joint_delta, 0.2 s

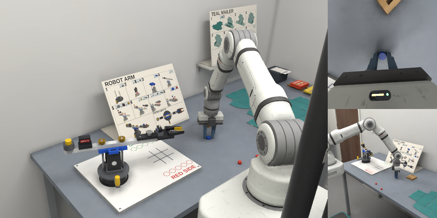R joints 31 63 83 0 35 5, 585 -315 14, 0 0 -100, -58 -82 0, 26. Torso joints 582. Base. Camera -296 705 827, 68 -57 -45, -63 -77 2

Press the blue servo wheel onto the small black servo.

R500500499500501500474 B500500500
